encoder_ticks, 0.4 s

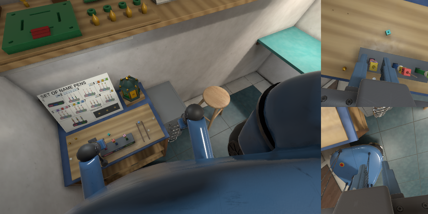R joints 9 -21 134 1 -108 -9, 312 -250 199, 10 0 -100, 0 -100 0, 28. L joints 0 -21 121 -4 -74 8, 405 228 149, 44 6 -90, 13 -99 0, 28. Torso joints 768. Base. Camera 92 -24 927, 47 -18 -87, -35 -94 0
2153,1812,3573,2059,823,1948,28,2044,1814,3421,2005,1206,2141,28,768,0,0,2048

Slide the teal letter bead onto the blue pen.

2153,1813,3571,2059,822,1949,28,2083,1877,3383,2072,1145,1983,28,768,0,0,2048
